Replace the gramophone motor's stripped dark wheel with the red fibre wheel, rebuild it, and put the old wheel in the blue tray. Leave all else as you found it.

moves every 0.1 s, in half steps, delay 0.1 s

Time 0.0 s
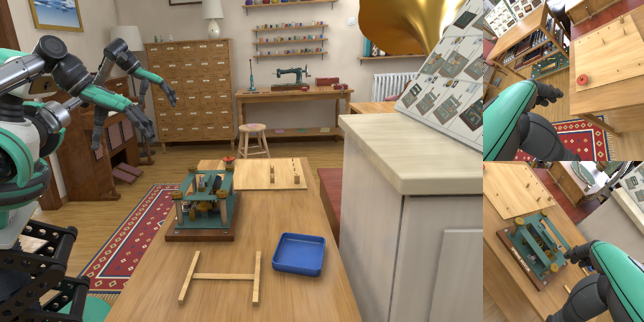C519 R432546423500600499595500531096t515488623i521606624m504606625r487607622l472604602e368529347 L424542534500600500405500469096t515512623i521394624m504394625r487393622l472396602e347531582

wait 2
Li501500500r500511501l500502501
Li502500500m501500500r500542494l502524507
Lm502500500r502564467l506554496
Li502500500r503552448l507562468
Lr502525453l504539454
Lr501504475l502513465
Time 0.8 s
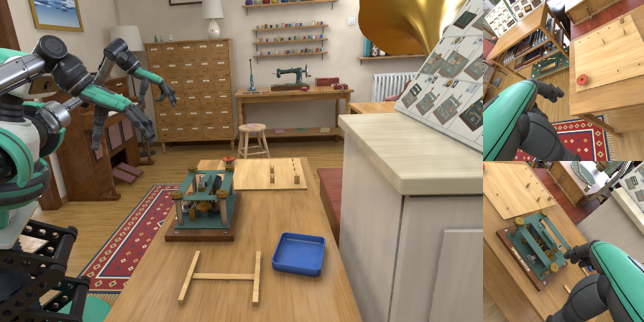C519 R432546423500600499595500531096t515488623i521606624m504606625r487607622l472604602e368529347 L424542534500600500405500469096t515512623i523395624m506394625r490459582l478458588e347531582

Ll501500485
Lr500500498l501500497
Lr500500498l501500498
Ri501500500r500489501l500498501 Ll500500498
Ri502500500m501500500r500458494l502476507
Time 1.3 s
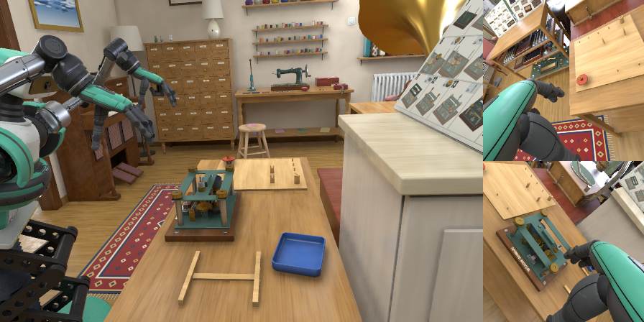C519 R432546423500600499595500531096t515488623i521606624m504606625r487605622l472604602e368529347 L424542534500600500405500469096t515512623i524395624m506394625r490460566l479461562e347531582

Rm502500500r502436467l506446496 Ll500500498
Rm502500500r503448447l507438468
Ri501500500r502477454l504461454
Rr501496475l502488462
Rr500500493l500501485
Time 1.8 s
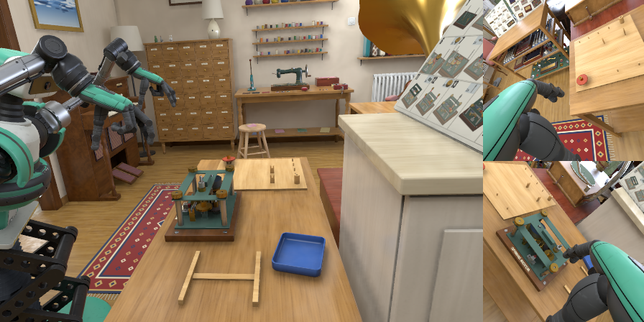C519 R432546423500600499595500531096t515488623i524605624m506606625r490541569l478539565e368529347 L424542534500600500405500469096t515512623i524395624m506394625r490460566l479461560e347531582

Rr500500498l501500495
Rr500500498 B502499496
B508498486
Rl500500499 B516496472
Rl500500499 L506502498 B524493458
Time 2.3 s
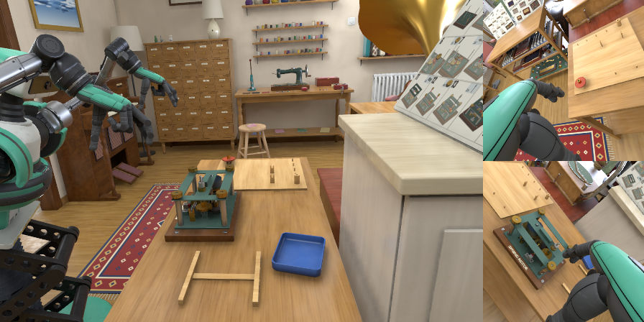C519 R433546417500600499597500525096t515488623i524605624m506606625r490540566l479539560e367529345 L431542528501600500403501474096t515512623i524395624m506394625r490460566l479461560e355531581

B530491448
B535490440
B536489436
B536489436
B534490441
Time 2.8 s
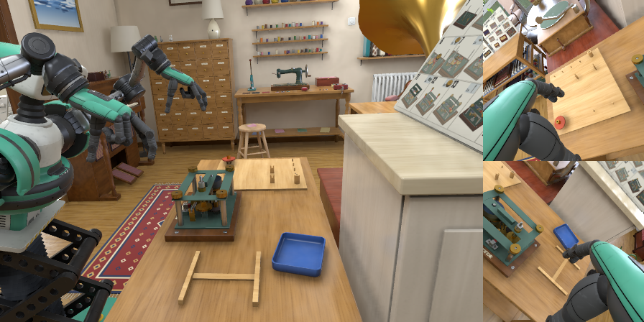C519 R441547393499600499600501506096t515488623i524605624m506606625r490540566l479539560e360529335 L460542503500600500400500493096t515512623i524395624m506394625r490460566l479461560e397531568

B530491448
B523493459
B516496472
B508498486
hold
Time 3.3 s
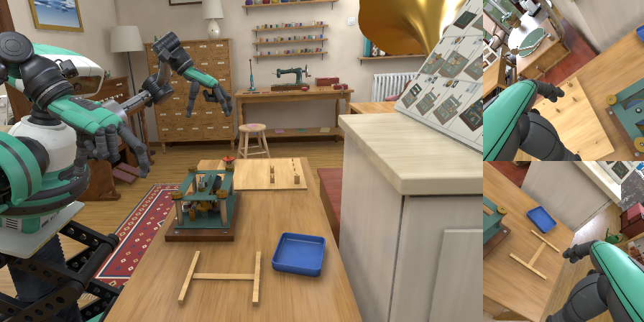C519 R442547377499600500600501493096t515488623i524605624m506606625r490540566l479539560e355529330 L476542483500600500400500506096t515512623i524395624m506394625r490460566l479461560e421531556

hold
hold
hold
hold
hold
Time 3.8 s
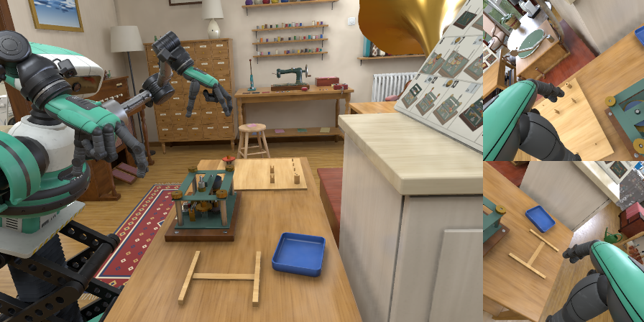C519 R442547377499600500600501493096t515488623i524605624m506606625r490540566l479539560e355529330 L475542483500600500400500506096t515512623i524395624m506394625r490460566l479461560e421531556

hold
hold
R501500502502500499500
R501502510511502501500
R501504523521502501500e501508497
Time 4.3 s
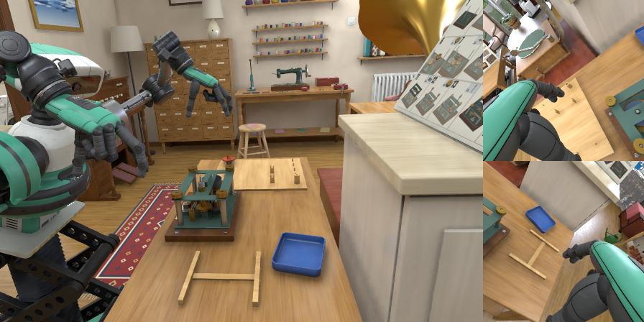C519 R442547378499600502600501493096t515488623i524605624m506606625r490540566l479539560e355530330 L475542483500600500400500506096t515512623i524395624m506394625r490460566l479461560e421531556

R501506535534504502500e499512496
R503504549545506502500e500518494
R503498562559508506500e506526492
R503490573571512511500e507532489
R501478582583514515500e509536489
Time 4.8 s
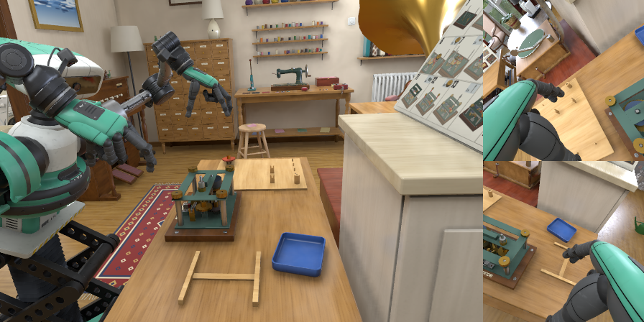C519 R443547393497589545599509488096t515488623i524605624m506606625r490540566l479539560e355535328 L475542483500600500400500506096t515512623i524395624m506394625r490460566l479461560e421531556

R501462586593516522500e511540488
R501446586605516531500e517546488
R503428581613516543500
R508412571619516556500
R515404554624514571500e533544491
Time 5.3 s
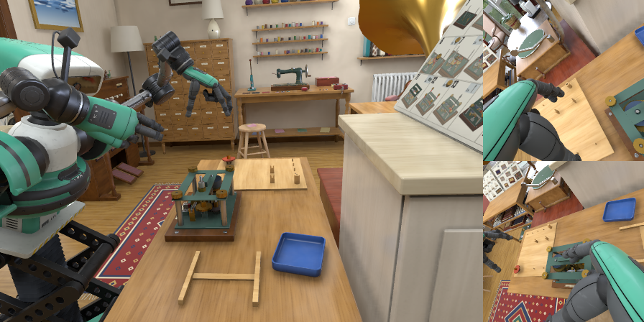C519 R443529416492516598588548500096t515488623i524605624m506606625r490540566l479539560e360545326 L475542483500600500400500506096t515512623i524395624m506394625r490460566l479461560e421531556

R526400534628510584500
R541406516628504597500e547544495
R559428502626498610500e552540498
R574454495624492622500e556536503
R585488497619488632500e559528508
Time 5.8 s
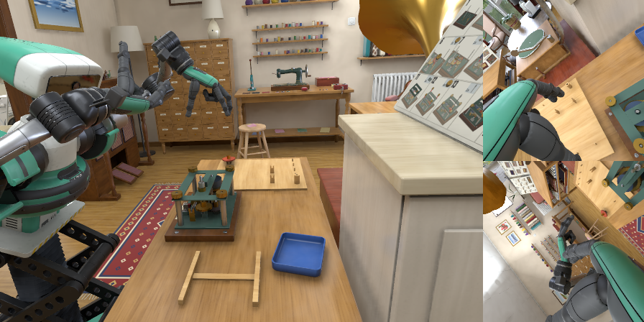C519 R457505418532425558529566570096t515488623i524605624m506606625r490540566l479539560e372556325 L475543483500600500400500506096t515512623i524395624m506394625r490460566l479461560e421531556

R590516504614484637500e560518510
R583538511608484637500e559510512
R574552507600490634500e552506512
R562554497591502624500
R551556483579512615500
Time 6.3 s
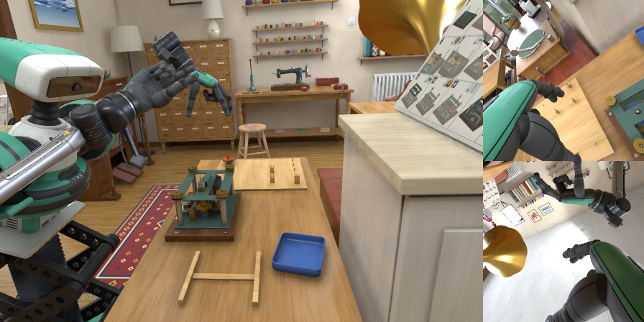C519 R480517417598480507489481598096t515488623i524605624m506606625r490540566l479539560e386558328 L475542483500600500400500506096t515512623i524395624m506394625r490460566l479461560e421531556

R539556472568520604500
R526556464558526595500e524486509
R510558465549530587500e522482510
R495556470544530583500e520482508
R479556480538528578500e520484508
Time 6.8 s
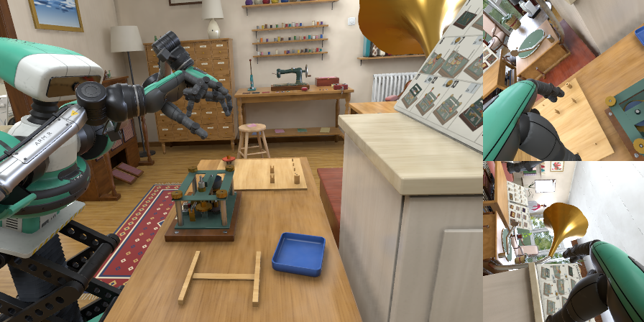C519 R483537408576565494549448570096t515488623i524605624m506606625r490540566l479539560e392555331 L475542483500600500400500506096t515512623i524395624m506394625r490460566l479461560e421531556

R467550483532526574500
R456546489524526568500
R451536491520524563500
R448530494514520556500
R448522494510518549500
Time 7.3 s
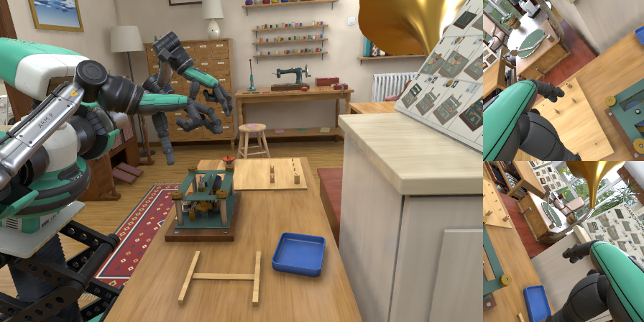C519 R470548405529596499585474546096t515488623i524605624m506606625r490540566l479539560e396552332 L475542483500600500400500506096t515512623i524395624m506394625r490460566l479461560e421531556

R450518495505516542500
R456512493505514536500
R463508495504510530500
R471504495501508523500
R479502499499506515500
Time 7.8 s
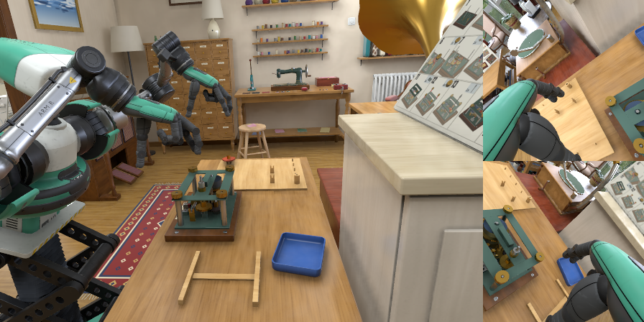C519 R459551404504600500593496537096t515488623i524605624m506606625r490540566l479539560e398550334 L475542483500600500400500506096t515512623i524395624m506394625r490460566l479461560e421531556

R487502498499504509500
hold
R499500498501500502500
R500498500e497496499
Re497496499
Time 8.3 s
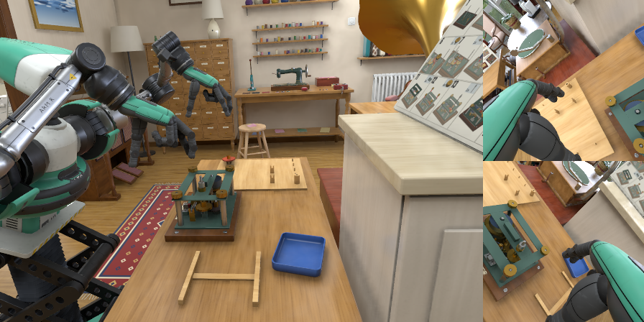C519 R458551404500600500594500535096t515488623i524605624m506606625r490540566l479539560e399549334 L475542483500600500400500506096t515512623i524395624m506394625r490460566l479461560e421531556

hold
hold
R501500496t500503501i500494501m500497500 L499494496500502500500t500497501i500506501m500503500
R499502492t500508501i500489501m500492500 L499490490500504500500t500492501i500511501m500508500
R499512484t500512501i500486501m500488500 L498494473500506500500t500488501i500514501m500512500
R498524475t500511500i500488500m500488500 L496504455500510500500t500489500i500512500m500512500
